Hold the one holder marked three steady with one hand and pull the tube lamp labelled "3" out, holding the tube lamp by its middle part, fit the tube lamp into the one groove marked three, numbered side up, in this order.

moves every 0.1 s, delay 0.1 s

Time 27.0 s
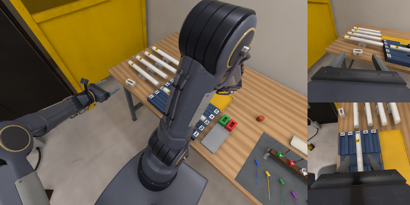C556 R546637358459581543572500569056e527532301 L445643376552531579583500445084e419574270

done
